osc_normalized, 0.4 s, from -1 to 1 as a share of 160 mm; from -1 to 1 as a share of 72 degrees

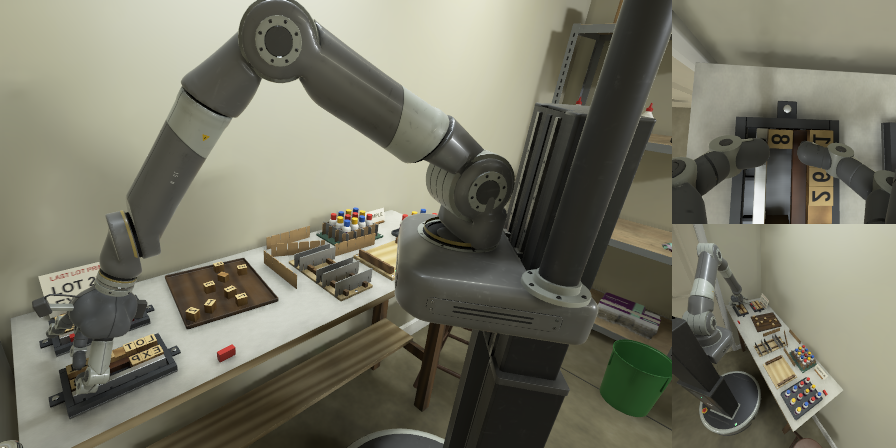R 697 254 41, 32 30 -90, 76 -64 5, 24, tips 0 -25 158, 30 119 162, 0 22 160, -30 121 161. Base. Camera 186 667 571, 15 -91 -39, -98 -18 6

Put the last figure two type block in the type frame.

[-0.175, -0.504, 0.124, -0.063, 0.036, 0.133, 0.68, 0.000, 0.000, 0.000, 0.000, 0.008, -0.007, 0.000, 0.000, 0.000, 0.000, 0.011, -0.003, 0.000, 0.000, 0.000]
